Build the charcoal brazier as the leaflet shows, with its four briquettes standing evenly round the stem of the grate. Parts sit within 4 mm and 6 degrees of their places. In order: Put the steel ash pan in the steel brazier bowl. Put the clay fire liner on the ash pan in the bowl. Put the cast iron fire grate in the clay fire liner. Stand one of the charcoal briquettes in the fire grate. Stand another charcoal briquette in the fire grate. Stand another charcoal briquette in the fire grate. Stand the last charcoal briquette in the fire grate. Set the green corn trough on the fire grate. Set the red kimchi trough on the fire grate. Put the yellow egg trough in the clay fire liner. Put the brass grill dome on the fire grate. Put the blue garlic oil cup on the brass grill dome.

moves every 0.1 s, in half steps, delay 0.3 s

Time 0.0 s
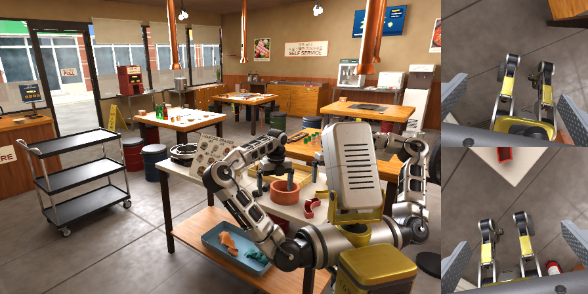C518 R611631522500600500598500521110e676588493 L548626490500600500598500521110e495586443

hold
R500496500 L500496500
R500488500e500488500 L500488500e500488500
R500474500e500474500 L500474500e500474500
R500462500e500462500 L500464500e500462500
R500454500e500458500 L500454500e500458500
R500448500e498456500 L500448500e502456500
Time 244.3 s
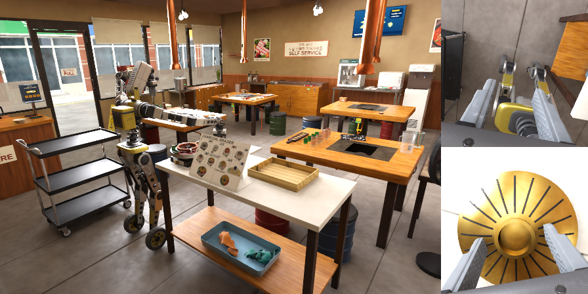C518 R495686831505597526598500480070e439619770 L345584875501600500574500433046e275543888

R500498498500502500460
R500498498500502500460
R500500500500500500460
hold
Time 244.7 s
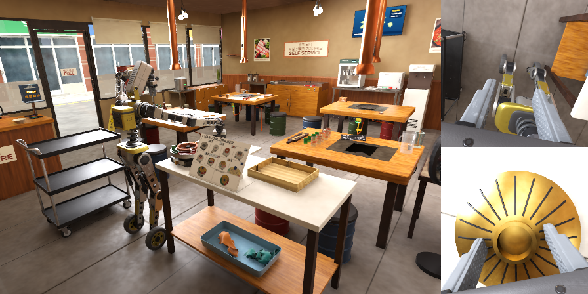C518 R495688831505597526598500480070e439620771 L345584875501600500574500433046e275543888

R500500502500500500460
R500500500500500500490
R500500500500500500490
R500500500500500500490
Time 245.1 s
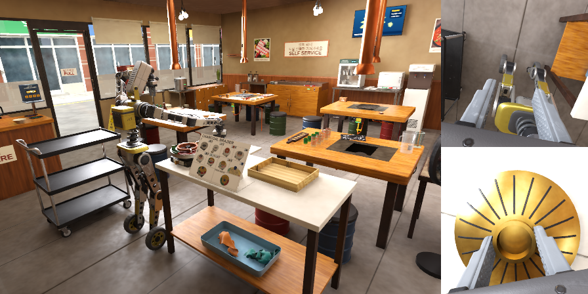C518 R495688831506597526598500479048e439620771 L345584875501600500574500433046e275543888

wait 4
R500484500
R498464500
R497432497500496500500e509468477
R490406490500490500500e512456466
R478390472502478500500e509454441
R459388454502464500500e503460421
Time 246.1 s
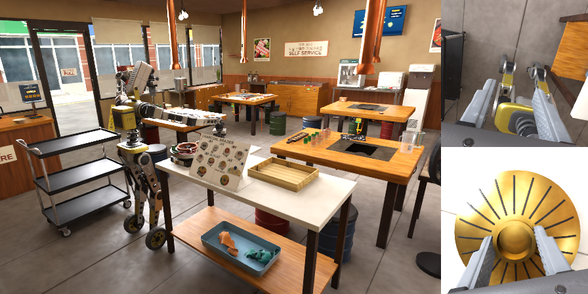C518 R495681831505597525598500480048e440617768 L345584875501600500574500433046e275543888

R443400434500448500500e496462409
R432414421500438500500
R425432413500432500500
R422442411502428500500
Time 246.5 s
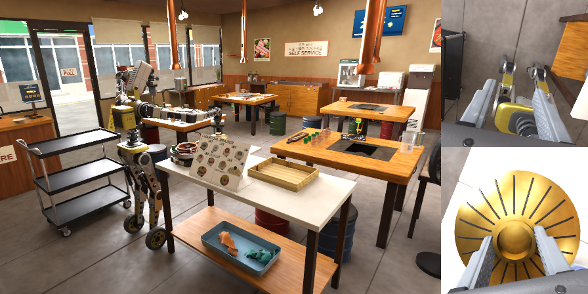C518 R489662824500597526600500500048e441610758 L345584875501600500574500433046e275542888

R421454406500428502500
R421464406500428502500
R421472406500426502500
R421478404500426500500
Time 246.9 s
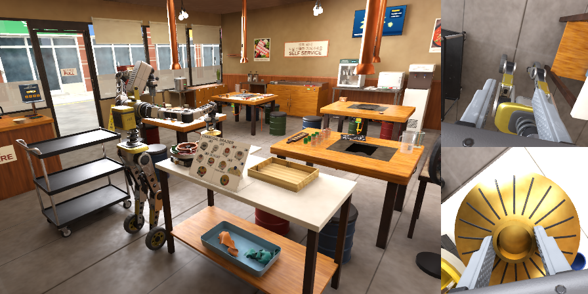C518 R471648803486597521584500554048e435603734 L345584875501600500574500433046e275543888

R423482405502428500500
R423488405500428502500
R423494405500428502500
R425502405500428502500e432476438
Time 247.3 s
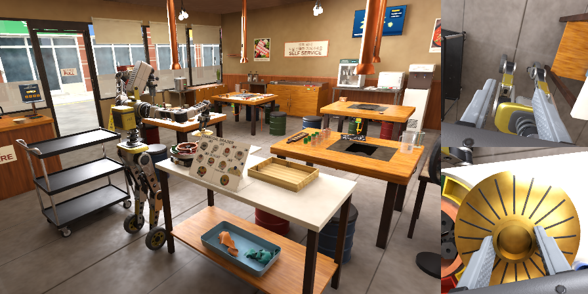C518 R456644785478597513550500586048e428599722 L345584875501600500574500433046e275543888

R430508410500432502500e432482446
R438514420500440500500
R451526438500452500500
R465534455500466502500
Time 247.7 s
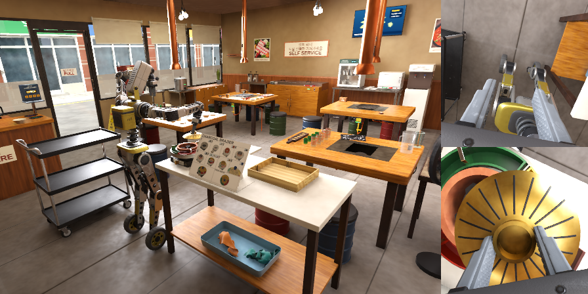C518 R440644765474597500500500600048e415593708 L345584875501600500574500433046e275543888

R482532478500482502500
R494526492
hold
R500500500
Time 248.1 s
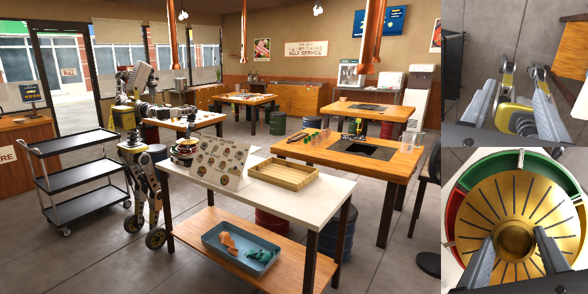C518 R431650753475597492469500595048e403590700 L345584874501600500574500433046e275542888

hold
hold
R500498500
R500502500
R498506500
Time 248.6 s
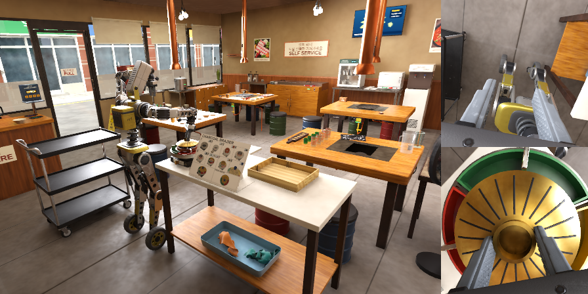C518 R431653753476597492468500595048e402589700 L345584875501600500574500433046e275542888

R498508498
R500506498498500502500
R500506500
R500506502500500500500
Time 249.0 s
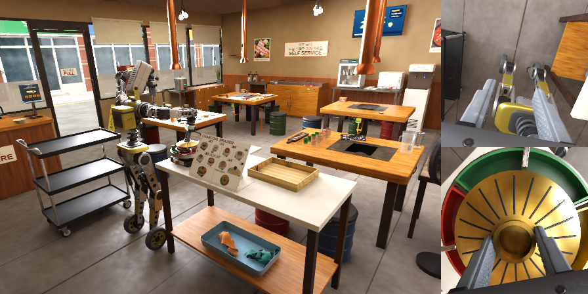C518 R431655753475597492468500595048e402589700 L345584875501600500574500433046e275542888

R500508500
R500508500
R500506500
hold
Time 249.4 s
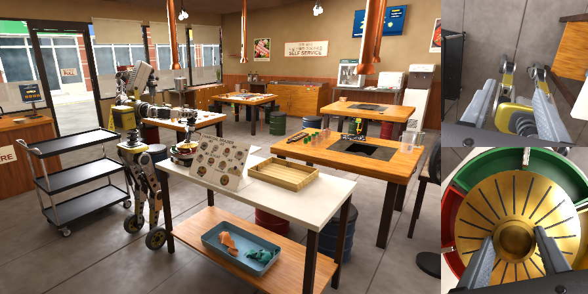C518 R431657753475596491468500595048e403589700 L345584875501600500574500433046e275542888

R500496500
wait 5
R498500500500500500512
hold
hold
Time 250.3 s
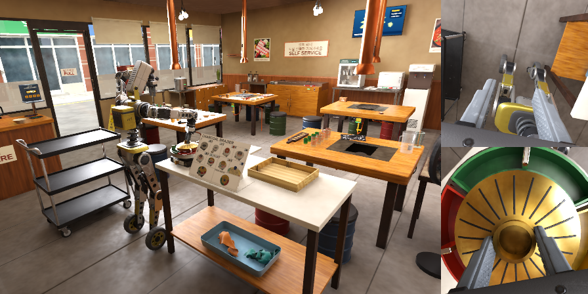C518 R431658753475596492468500595048e403589700 L345584875501600500574500433046e275542888

hold
R500498500
R500486500
R502472500
R513456507500502498500
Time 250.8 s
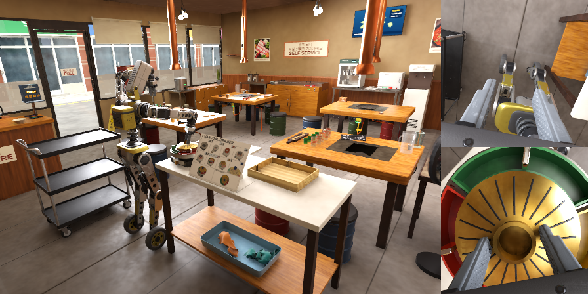C518 R431658753475596492468500595060e403589700 L345584875501600500574500433046e275542888

R531448517501506494514
R566466535503512488500
R599490551504518482500
R615508561505522479500
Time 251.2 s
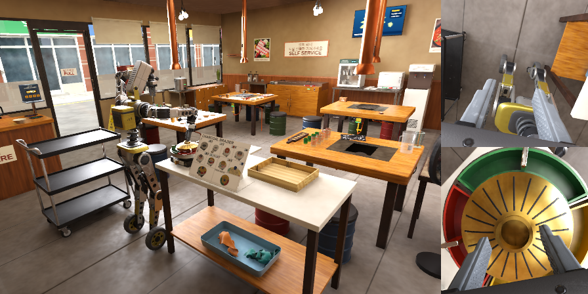C518 R432651754476597492469500595062e403589700 L345584875501600500574500433046e275542888

R617516561505522479500
R618522559503522476500
R618526559503522476500
R616528559501522476500
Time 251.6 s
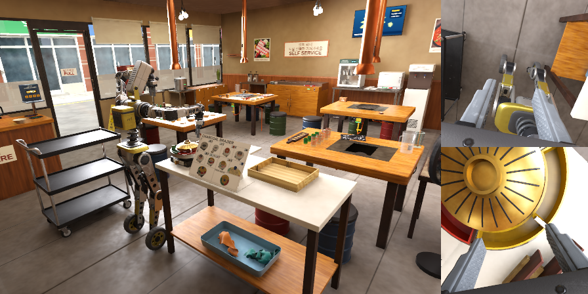C518 R453649764488599497483500598074e414593707 L345584875501600500574500433046e275542888

R616530559501522476500
R616536557499520475500
R613540554499520477500e546524586
R602544550499520479500e536520584
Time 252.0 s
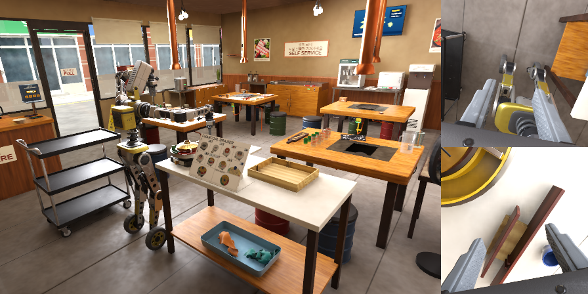C518 R478654777504600500499500600074e427599720 L345584875501600500574500433046e275542888

R591542543499516479500e531526583
R571546532498512483500e521524570
R552546524497510487500e513520558
R532538513498506491500
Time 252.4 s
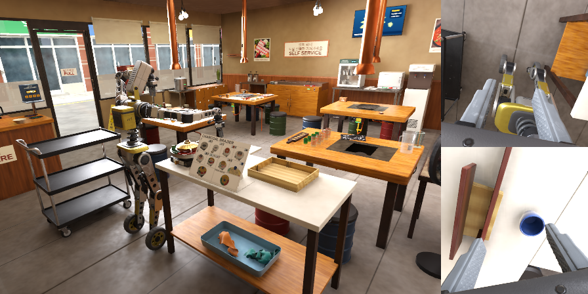C518 R500663788518598498514500599074e437605738 L345584875501600500574500433046e275542888

R515530505
R506518499
hold
hold
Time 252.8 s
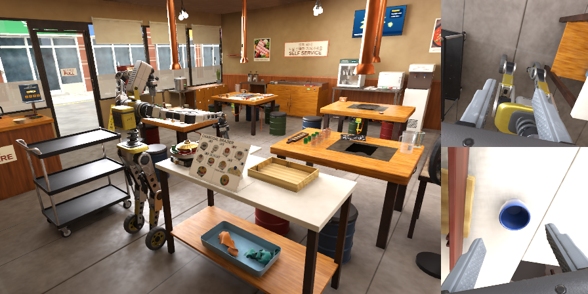C518 R510672793524597495520500598074e440610752 L345584875501600500574500433046e275542888

hold
R504514499
R506530499500502498500
R508546500
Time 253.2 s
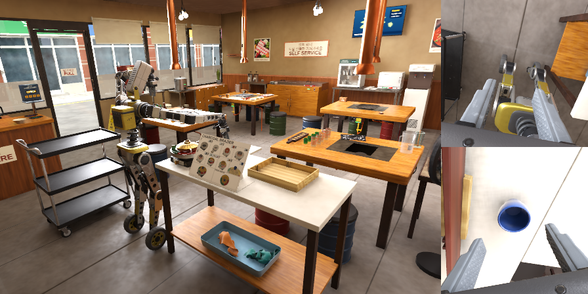C518 R510673793525597495519500598074e440611752 L345584875501600500574500433046e275542888

R509554498
R508554500
R506546499
R504532499
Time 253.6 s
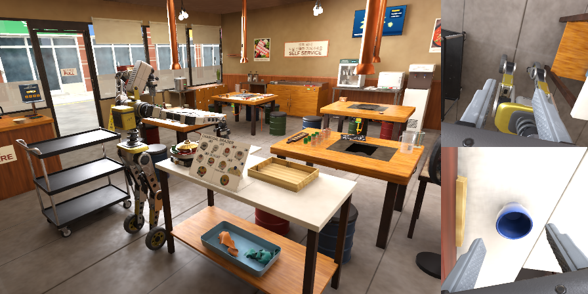C518 R512680792526597495520500598074e440613754 L345584875501600500574500433046e275542888

R502522500
hold
R500504500
hold
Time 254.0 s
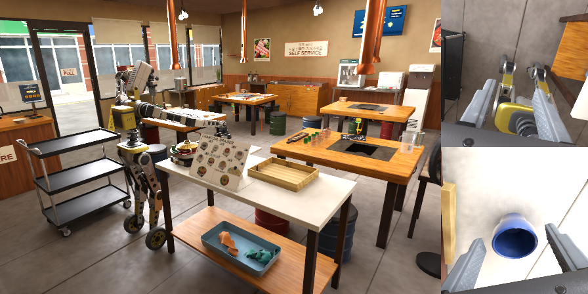C518 R513689792526596495520500598074e439617758 L345584875501600500574500433046e275542888

R500500500500500500460
R500500500500500500460
R500500500500500500460
R500500500500500500490
R500500500500500500490
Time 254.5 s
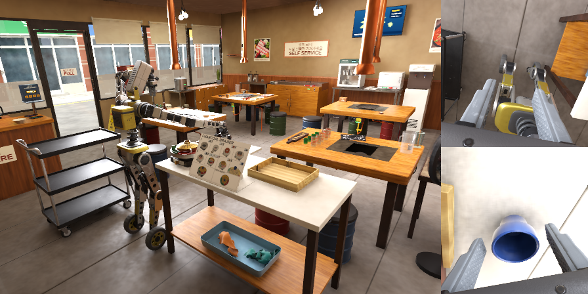C518 R513690792526596495520500598053e439618759 L345584875501600500574500433046e275542888

R500500500500500500490
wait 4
R500484500
R500466500
R494442492500506500500
R482426480500516500500
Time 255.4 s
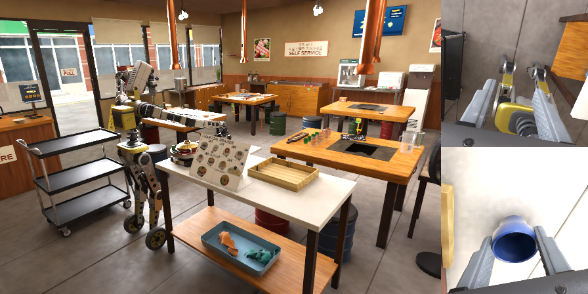C518 R513690792526596495520500598048e439618759 L345584875501600500574500433046e275542888

R459416462500530500500
R437416445500544502500
R421422433500556502500
R411432429500562502500
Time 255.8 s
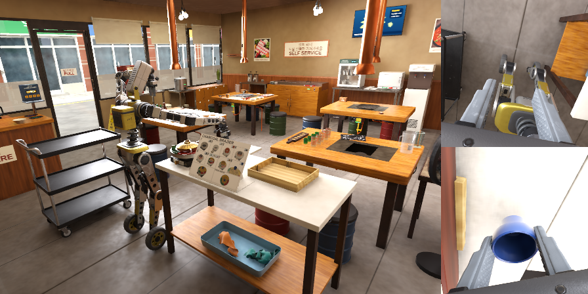C518 R510676789526596493528500596048e439611748 L345584875501600500574500433046e275542888

R403442431500564502500
R398446434500566502500
R393450437500570502500
R390454442502570502500
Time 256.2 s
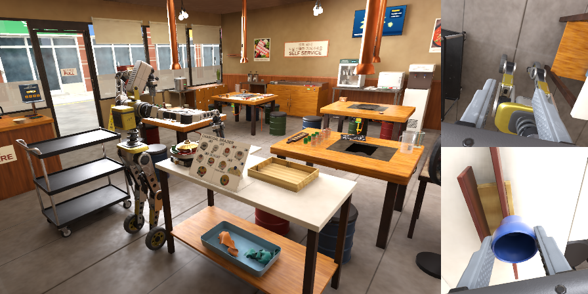C518 R493660776521596483564499577048e432603729 L345584875501600500574500433046e275542888

R389458448501570504500
R387462454499572504500
R386466460500572502500e451482452
R387470466500570502500e447488453
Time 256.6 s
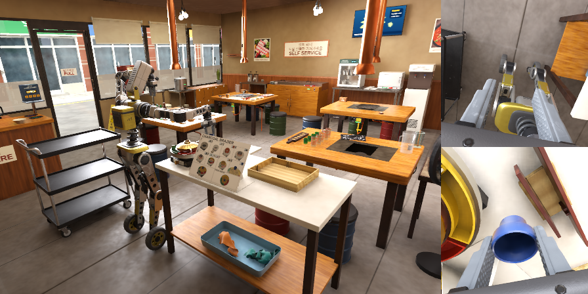C518 R471650763511596476593499537048e423596715 L345584875501600500574500433046e275542888

R393476474502564502500
R404484480502558502500
R421498488500548502500e459476474
R442510493499536504500e471480483
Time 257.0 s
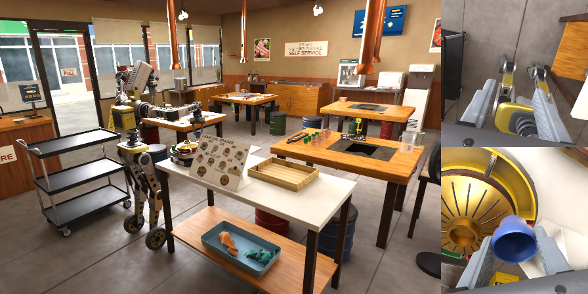C518 R447643755497597474599499487048e411592705 L345584875501600500574500433046e275543888

R468520497502520502500e481486492
R490522500502508500500
R498514500
hold
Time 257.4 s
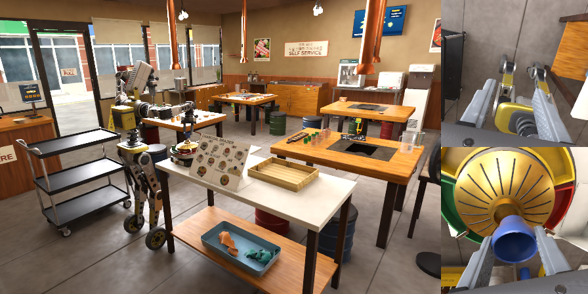C518 R432642752489596476591499458048e405589701 L345584875501600500574500433046e275542888

hold
hold
R502504502
R502508502
R502510502
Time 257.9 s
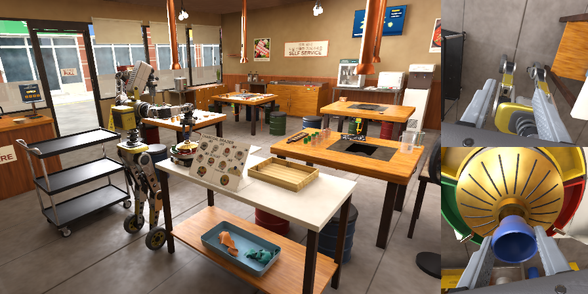C518 R431645752488597477589500455048e404588701 L345584875501600500574500433046e275543888

R500510502
R500510502
R500510502
R500512500
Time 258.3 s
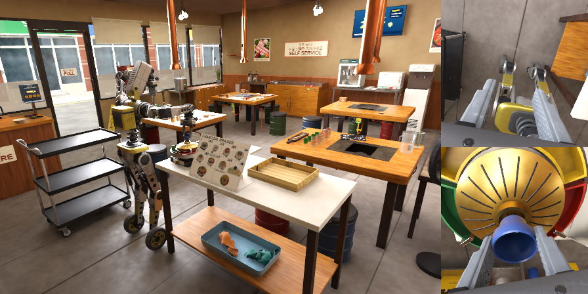C518 R431647753488597477589500455048e405588701 L345584875501600500574500433046e275543888

R500512500
R500510500
R500510500
R500512500
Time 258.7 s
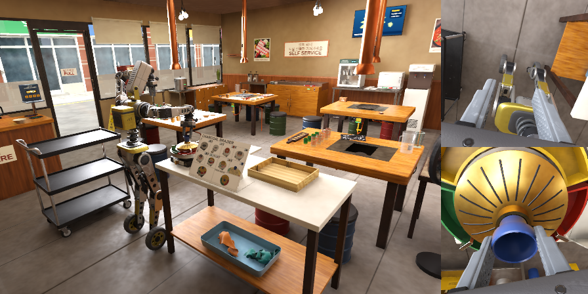C518 R431650753488597477589500455048e405588702 L345584875501600500574500433046e275543888

R500512500
R500510500
R500508500
hold
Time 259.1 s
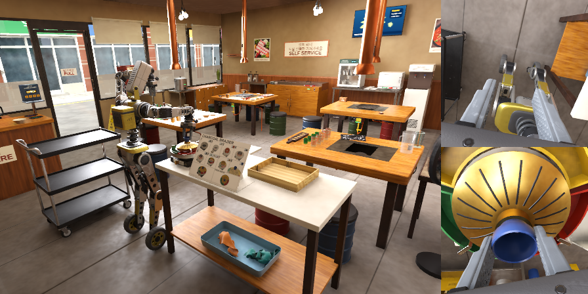C518 R431652753488597477589500455048e406588702 L345584875501600500574500433046e275543888

hold
hold
R500504500500500500517
hold
R500502500
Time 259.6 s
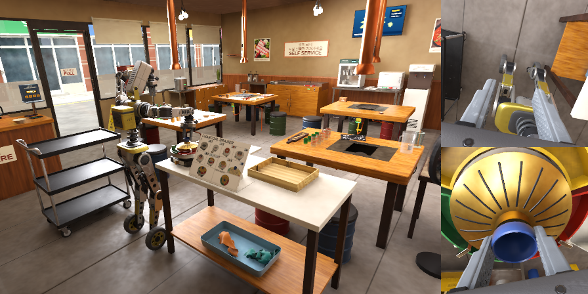C518 R431653753489597477589500455048e406588702 L345584875501600500574500433046e275543888

hold
R500492500
R500478500
R500458500
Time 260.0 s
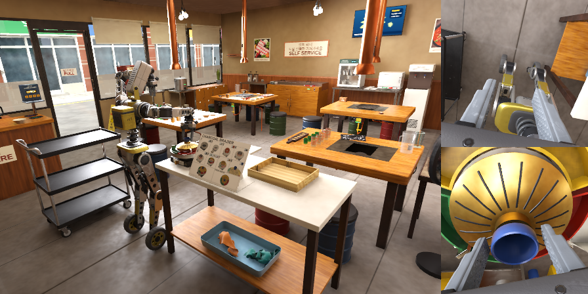C518 R431654753489597477589500455065e406588702 L345584875501600500574500433046e275543888

R500432500
R498412500
R496400501e498480502
R489396502e496458507
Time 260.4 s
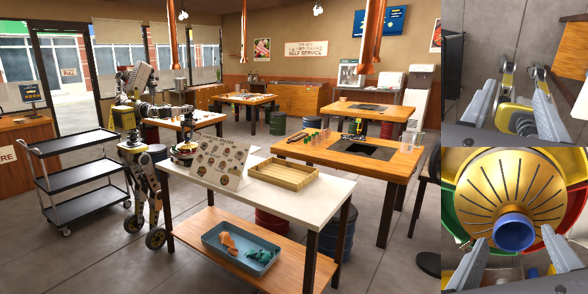C518 R431647753489597477589500455065e405588702 L345584875501600500574500433046e275543888

R483394502e494450509
R470400506e488448508
R453412508e474438506
R447442509e460434505
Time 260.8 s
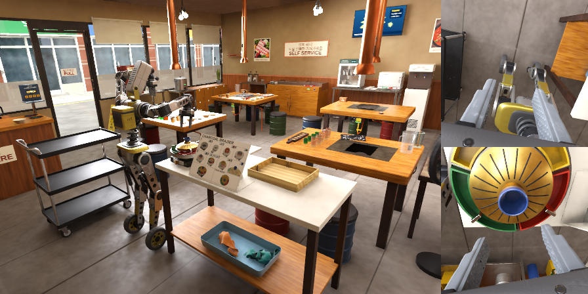C518 R430626753489597477589500455065e404584702 L345584875501600500574500433046e275542888

R449490509e451442501
R462526506e456458502
R481534504e471474502
R494524501e487486503
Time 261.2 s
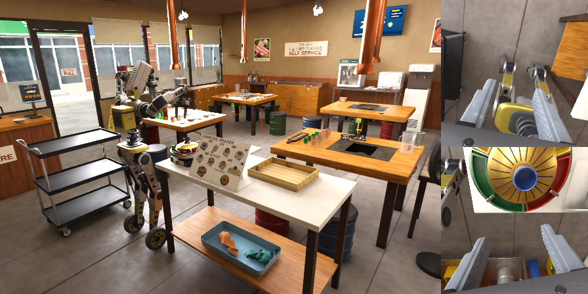C518 R420610755489597476589499455065e399571703 L345584875501600500574500433046e275542888

hold
R500502500
hold
hold
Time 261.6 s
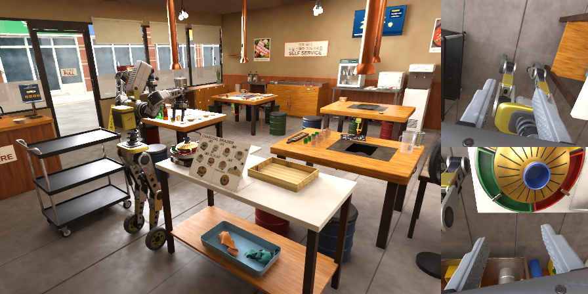C518 R416616755488596476589500455065e392565703 L345584875501600500574500433046e275542888

hold
hold
hold
hold
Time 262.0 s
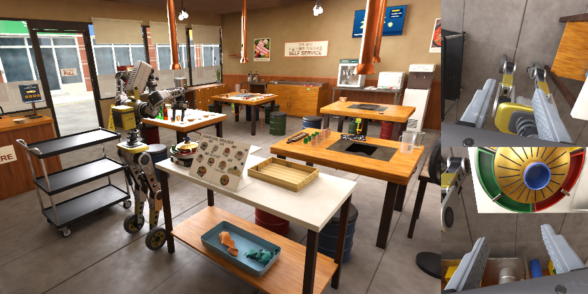C518 R416616755489597477589500455065e392565703 L345584875501600500574500433046e275542888

hold
hold
hold
